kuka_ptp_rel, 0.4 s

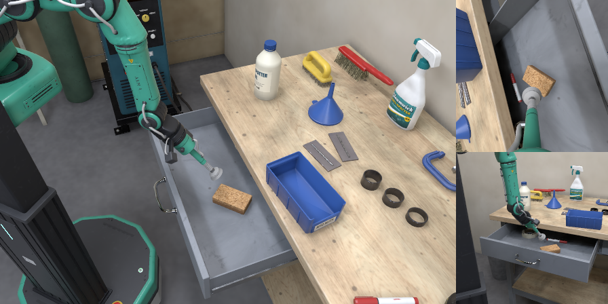R joints 72 54 22 98 0 -31 -100, 219 -494 112, 19 -57 -80, -41 69 -59, 40. Torso joints 852. Camera -432 -815 967, 63 28 -72, 41 -91 1

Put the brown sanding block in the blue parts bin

PTP_REL {A1 1.44, A2 6.98, A3 -7.31, A4 -12.86, A5 -0.28, A6 24.77, A7 -0.83}
